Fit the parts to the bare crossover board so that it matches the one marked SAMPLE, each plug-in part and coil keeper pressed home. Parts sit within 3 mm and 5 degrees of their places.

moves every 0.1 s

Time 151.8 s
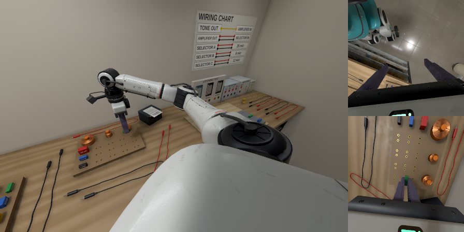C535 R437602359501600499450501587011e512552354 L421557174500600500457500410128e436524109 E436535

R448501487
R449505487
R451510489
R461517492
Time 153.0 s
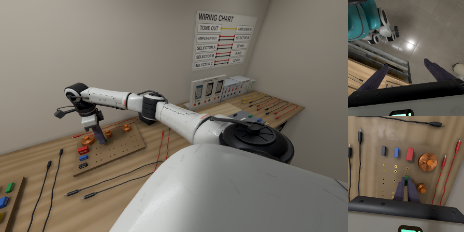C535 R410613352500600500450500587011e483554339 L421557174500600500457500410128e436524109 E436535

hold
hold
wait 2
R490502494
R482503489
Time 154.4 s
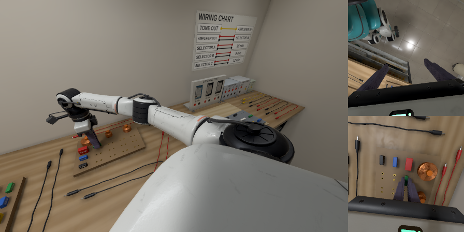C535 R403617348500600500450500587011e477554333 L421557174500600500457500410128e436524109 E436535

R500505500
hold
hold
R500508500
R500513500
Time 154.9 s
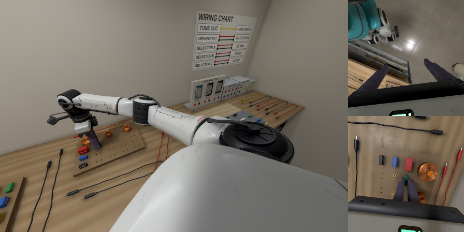C535 R403618348500600500450500587011e477554333 L421557174500600500457500410128e436524109 E436535

R500517500
R500519500
R500518500
hold
hold
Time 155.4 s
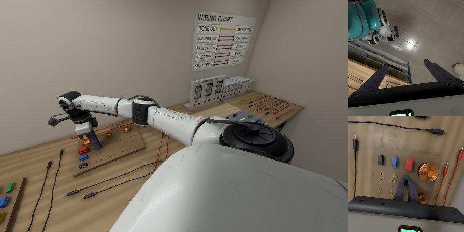C535 R403619349500600500450500587011e476555333 L421557174500600500457500410128e435525110 E436535

R500509500
R500500500
R500499500
R500498500
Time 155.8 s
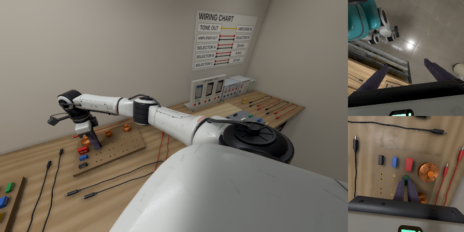C535 R404619348500600500450500587011e477554333 L421557174500600500457500410128e436524109 E436535

hold
hold
R500498500500500500510
hold
hold
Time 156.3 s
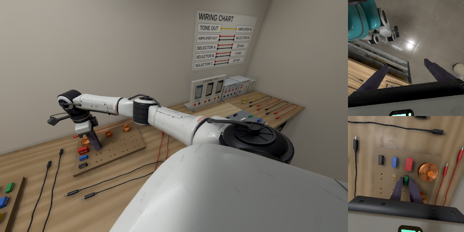C535 R403619348500600500450500587021e477554333 L421557174500600500457500410128e436524109 E436535

hold
hold
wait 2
R500494500
R501486500
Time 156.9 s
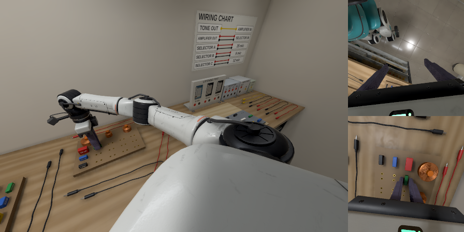C535 R404618348500600500450500587021e477554333 L421557174500600500457500410128e436524109 E436535

R508477502
R518473504500500500505
R533477507
R545485509
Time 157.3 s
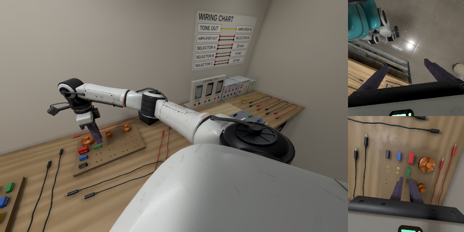C535 R412607350500600501450499587021e486552341 L421557174500600500457500410128e436524109 E436535

R552493510
R553498511
R554500511
R554501510
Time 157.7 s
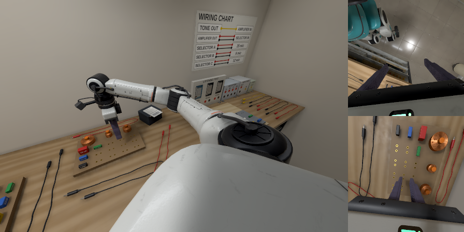C535 R434605355499600501450499587026e508553352 L421557174500600500457500410128e436524109 E436535

R554501511
R553501511
R553501511
R553501511
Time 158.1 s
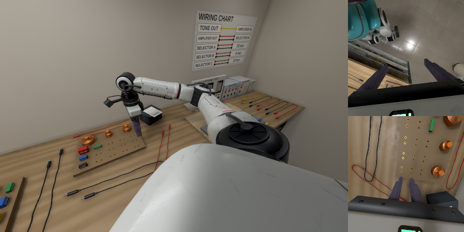C535 R458605360499600501450499587026e532552356 L421557174500600500457500410128e436524109 E436535

R553500511
R553500510
R552500510
R552500511
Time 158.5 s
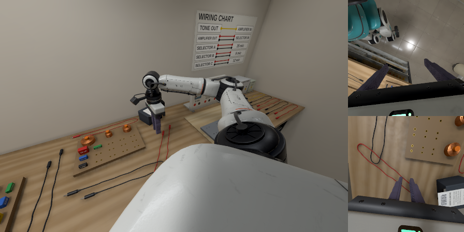C535 R481605364499600500450499587026e555544353 L421557174500600500457500410128e436524109 E436535

R553500511
R553500511
R552500511
R552500511
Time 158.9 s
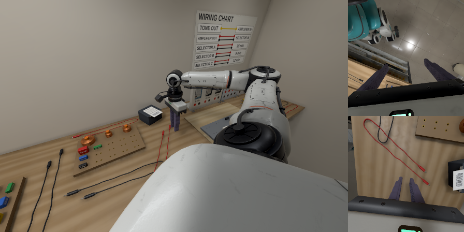C535 R504605370500600500450499587026e575532343 L421557174500600500457500410128e436524109 E436535

R553501510
R553500510
R552500511
R552500512
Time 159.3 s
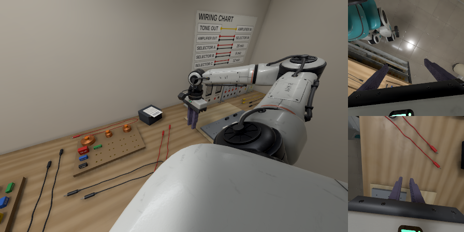C535 R528605374500600500450500587026e587523331 L421557174500600500457500410128e436524109 E436535

R552500511
R553500511
R553500511e514498480
R553500511e512501483
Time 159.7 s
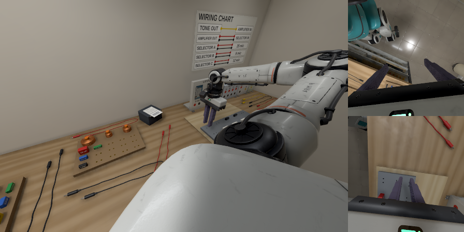C535 R551605380499600500450500587026e594520320 L421557174500600500457500410128e436524109 E436535

R552501511e509501486
R550502510e507502489
R544504509e505503493
R535506507e503504497
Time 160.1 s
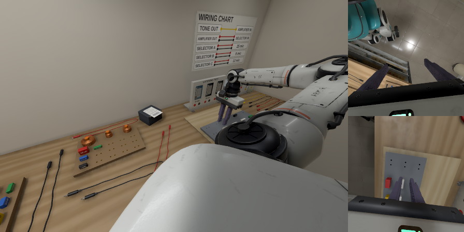C535 R573607384499600500450500587026e598522315 L421557174500600500457500410128e436525109 E436535

R523508505
R513508503
R506506502
R501504501
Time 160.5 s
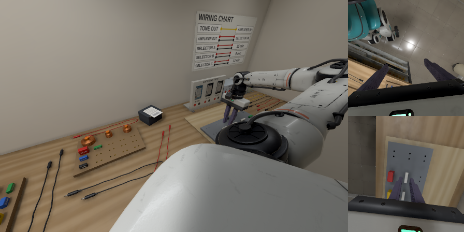C535 R580610386500600500450500587026e598523315 L421557174500600500457500410128e436525109 E436535

R500502500
hold
hold
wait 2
R500507500
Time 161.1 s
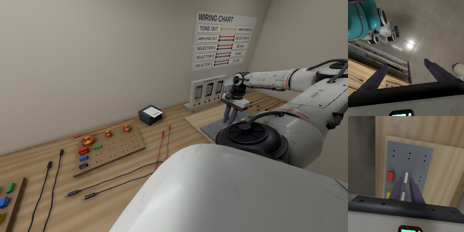C535 R580611386500600500450500587026e598524315 L421557174500600500457500410128e436525109 E436535

R500514500
R499517501
R499516501
R500511500
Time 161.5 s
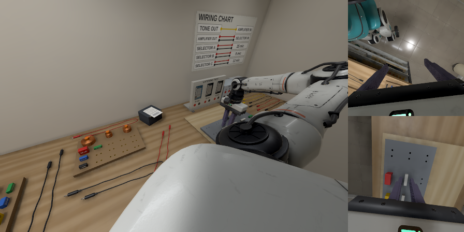C535 R579617386500600500450500587026e598525317 L421557174500600500457500410128e436525109 E436535

R501506500
R500503500
hold
hold
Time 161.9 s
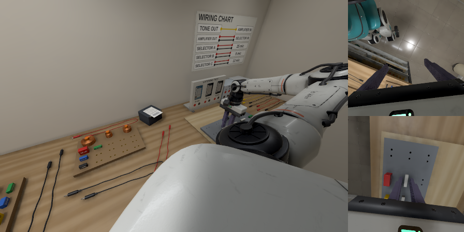C535 R580619386500600500450500587026e598526317 L421557174500600500457500410128e436525109 E436535

R500500500500500500474
hold
hold
hold
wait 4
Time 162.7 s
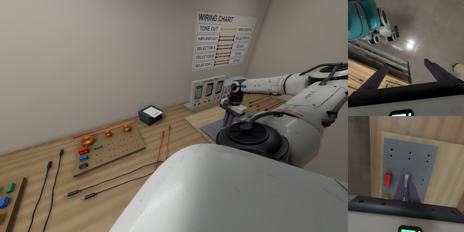C535 R580619386500600500450500587011e598526317 L421557174500600500457500410128e436525109 E436535

R500493500
R499485500
R495475498
R488469495e501491494
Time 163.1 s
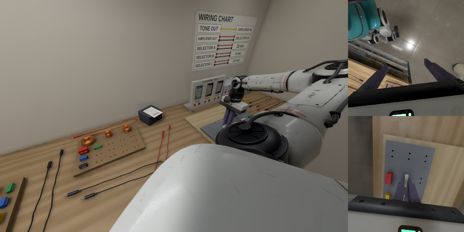C535 R579613386500600500450500587011e598523316 L421557174500600500457500410128e436525109 E436535

R473471491e500491495
R459477486e498491498
R451487484
R448495483
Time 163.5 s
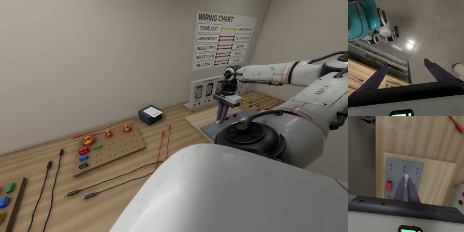C535 R563602380501600501450500587011e597519315 L421557174500600500457500410128e436525109 E436535

R447500483
R447501483
R447500483
R447500483e488508522
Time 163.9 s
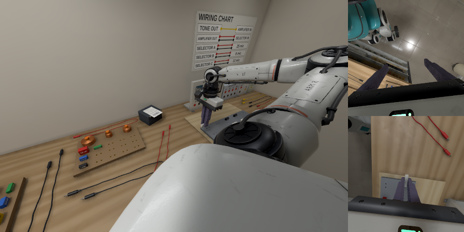C535 R539602372501600500450500587011e592518322 L421557174500600500457500410128e436524109 E436535

R447500483
R447500483
R448501482
R448500483
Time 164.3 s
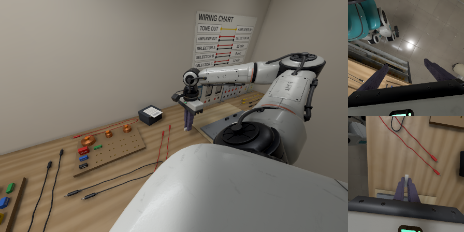C535 R516603364501600500450500587011e584524334 L421557174500600500457500410128e436525109 E436535

R448500483
R447500483
R447500483
R447501483
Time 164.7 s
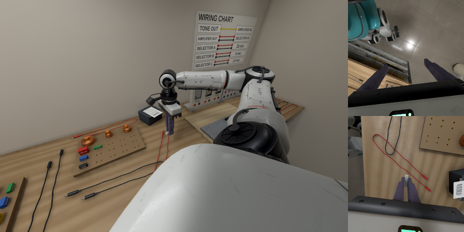C535 R493602357500600500450500587011e567536348 L421557174500600500457500410128e436525109 E436535

R448500483
R447500483
R447500483e442527511
R447500483e441521505
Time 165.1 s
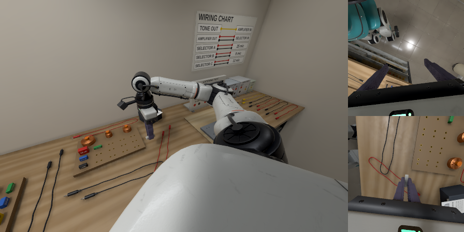C535 R470602349501600500450501587011e542551356 L421557174500600500457500410128e436524109 E436535

R447500483e442516500
R447501482e446505497
R447501482e449495495
R447501483e450495491
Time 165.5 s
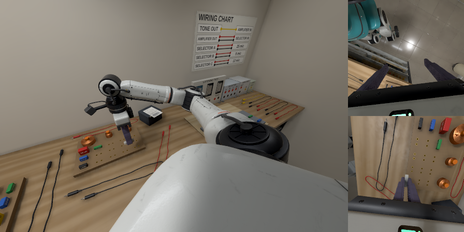C535 R446603341501600500450501587011e517554355 L421557174500600500457500410128e436525109 E436535

R448505484e450500486
R451510484
R461517487
R473520491
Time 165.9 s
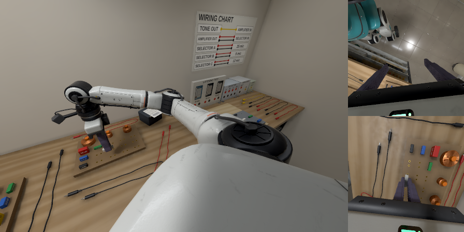C535 R426607334501600500450500587011e497555348 L421558174500600500457500410128e436525109 E436535

R486519496
R494515499
R498510499
R500506499
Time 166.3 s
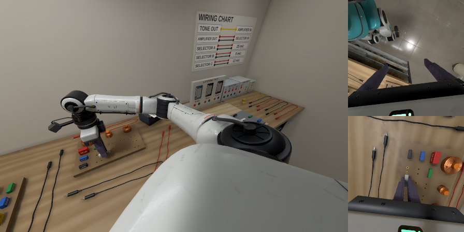C535 R421614333500600500450500587011e494558345 L421557174500600500457500410128e436525109 E436535

hold
hold
hold
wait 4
R489501495
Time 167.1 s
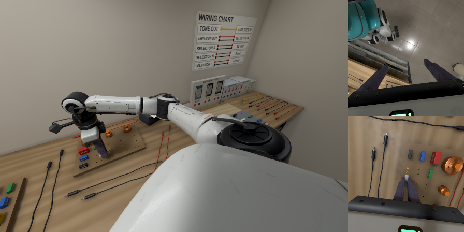C535 R422614333500600500450500587011e495558346 L421557174500600500457500410128e436525109 E436535

R479502489
R482503490
R490504494
R496504498
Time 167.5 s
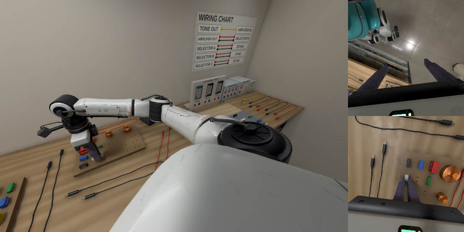C535 R415615329500600500450500587011e488558341 L421558174500600500457500410128e436525109 E436535

R499505500
R500506500
R501506500
R501505500
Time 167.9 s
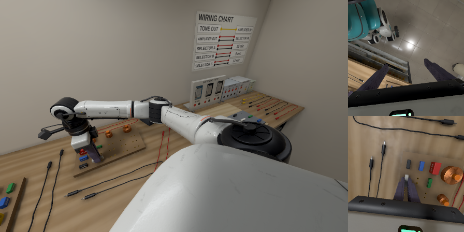C535 R414618329500600500450500587011e488559341 L421557174500600500457500410128e436525109 E436535

R500506500
hold
hold
hold
R500509500
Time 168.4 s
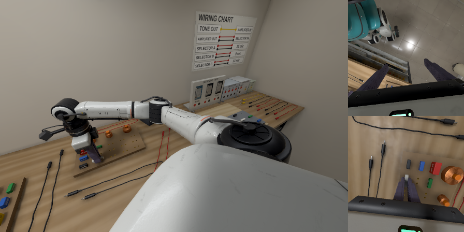C535 R414618329500600500450500587011e488559341 L421558174500600500457500410128e436525109 E436535

R500515500
R500518500
R500521500
R500520500
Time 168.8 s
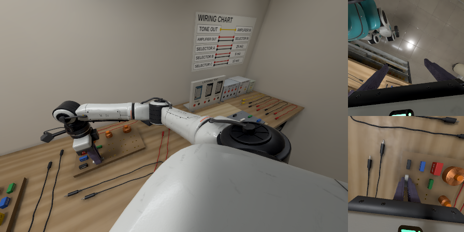C535 R414620329500600500450499587011e487560341 L421558174500600500457500410128e435525109 E436535

hold
hold
R500508500
R500500500
R500498500
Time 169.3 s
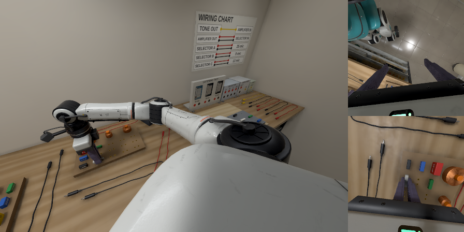C535 R414620329500600500450500587011e488560341 L421558174500600500457500410128e436525109 E436535

hold
hold
R500498500
R500498500500500500510
hold
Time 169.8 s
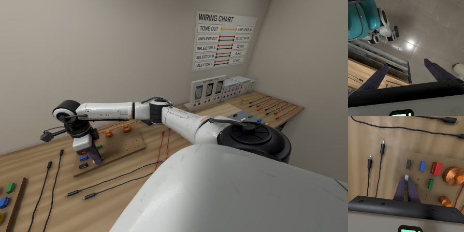C535 R415620329500600500450500587011e489560341 L421557174500600500457500410128e436525109 E436535

hold
hold
hold
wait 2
R500494500
